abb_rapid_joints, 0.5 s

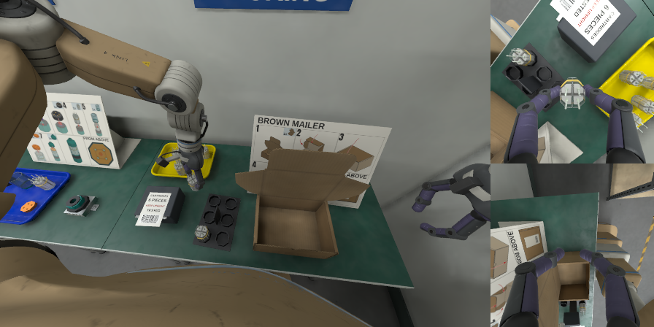R joints 144 50 -130 133 -71 25 -15, 293 -331 247, 0 0 -100, -100 0 0, 24, tips 0 -21 146, 0 20 147. L joints 111 22 -122 108 -71 18 44, 334 239 136, -15 13 -98, 61 79 1, 30, tips 0 24 145, 0 -22 146. Torso joints 529. Base. Head 12 52. Camera 93 15 591, 60 13 -79, 21 -98 0
T_ROB_R: MoveAbsJ [143.8,50.5,-130.2,132.9,-71.3,24.9,-14.6], vmax, fine, tool0;
T_ROB_R: g_MoveTo 24.0;
T_ROB_R: Set_thumb [0.0,-20.8,146.1];
T_ROB_R: Set_index [0.0,19.9,146.6];
T_ROB_L: MoveAbsJ [110.7,21.6,-121.7,107.8,-70.6,18.2,43.6], vmax, fine, tool0;
T_ROB_L: g_MoveTo 29.6;
T_ROB_L: Set_thumb [0.0,23.8,145.5];
T_ROB_L: Set_index [0.0,-22.4,145.8];
Set_torso [529.1];
Set_base [0.0,0.0,0.0];
Set_head [12.0,52.0];

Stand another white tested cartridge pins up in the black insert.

T_ROB_R: MoveAbsJ [144.1,50.5,-130.1,132.9,-71.5,25.2,-14.7], vmax, fine, tool0;
T_ROB_R: g_MoveTo 24.5;
T_ROB_R: Set_thumb [0.0,-21.0,145.9];
T_ROB_R: Set_index [0.0,20.2,146.7];
T_ROB_L: MoveAbsJ [111.4,1.7,-115.4,116.4,-69.0,14.1,33.3], vmax, fine, tool0;
T_ROB_L: g_MoveTo 15.0;
T_ROB_L: Set_thumb [0.0,6.9,139.8];
T_ROB_L: Set_index [0.0,1.8,136.7];
Set_torso [527.6];
Set_base [0.0,-0.2,0.0];
Set_head [11.9,51.9];
